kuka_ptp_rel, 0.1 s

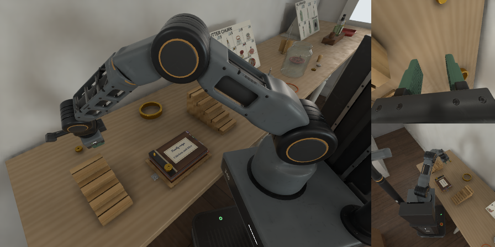R joints 20 50 80 -38 42 -14, 587 -272 961, 8 -46 -88, 33 -82 46, 42. Torso joints 575. Base. Camera 371 247 1445, -15 -73 -67, -98 21 -1

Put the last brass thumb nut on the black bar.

PTP_REL {A1 -0.16, A2 2.99, A3 -4.75, A4 -1.67, A5 1.36, A6 -10.59}
